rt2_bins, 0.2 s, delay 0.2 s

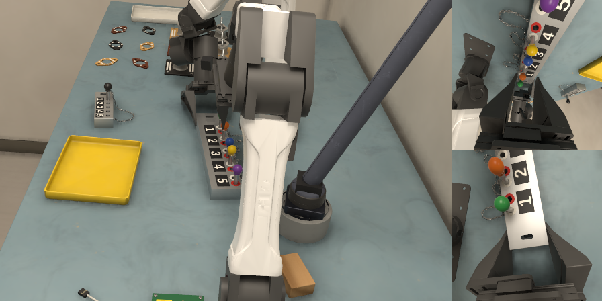R 223 -275 19, -19 55 -82, 95 32 -1, 60. L 158 -137 102, 17 -43 -89, 94 34 1, 33. Camera 65 788 649, 9 -83 -55, -98 -17 10

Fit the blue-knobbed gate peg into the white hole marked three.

0 128 128 128 128 128 128 68 128 128 127 129 128 128 144
